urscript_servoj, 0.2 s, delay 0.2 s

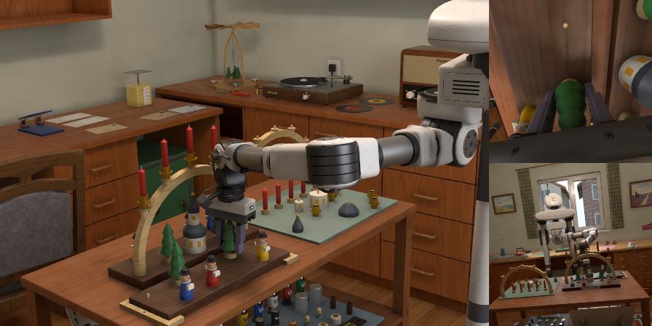R joints -76 95 99 109 90 78 58, 687 185 54, 4 1 -100, 100 0 4, 40. Torso joints 636. Base. Camera -143 1484 706, 50 -82 -28, -86 -51 -3
servoj([-1.3280, 1.6547, 1.7331, 1.8969, 1.5756, 1.3669, 1.0090])
rq_move(162)
set_torso([0.636])
set_base([0.000, 0.000, 0.0000])

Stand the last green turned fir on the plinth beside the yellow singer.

servoj([-1.3294, 1.6404, 1.7309, 1.8970, 1.5888, 1.3721, 1.0081])
rq_move(127)
